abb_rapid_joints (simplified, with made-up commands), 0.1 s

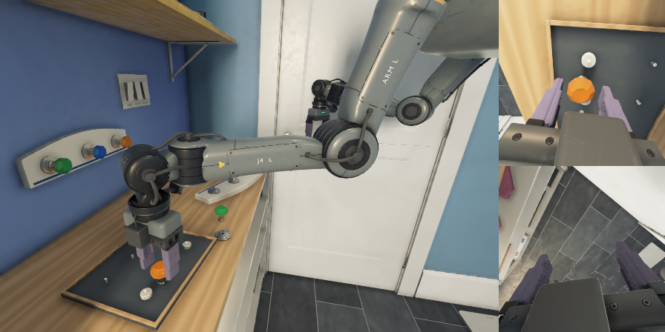R joints 21 -4 -10 83 1 -104 10, 542 -155 158, 0 0 -100, 0 -100 0, 94. L joints 5 8 58 81 29 -91 33, 234 642 51, 0 0 -100, 85 52 0, 53. Torso joints 621. Base. Camera -170 708 405, 77 -53 -35, -56 -83 2
T_ROB_R: MoveAbsJ [21.1,-3.7,-9.8,82.6,0.5,-104.0,9.9], v10, fine, tool0;
T_ROB_R: g_MoveTo 94.0;
T_ROB_L: MoveAbsJ [4.8,8.4,58.5,81.2,29.3,-91.0,33.2], v10, fine, tool0;
T_ROB_L: g_MoveTo 53.2;
Set_torso [621.3];
Set_base [0.0,0.0,0.0];

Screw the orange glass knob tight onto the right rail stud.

T_ROB_L: MoveAbsJ [6.1,8.0,60.0,78.1,28.4,-87.6,32.4], v150, fine, tool0;
Set_base [0.1,-0.1,0.0];
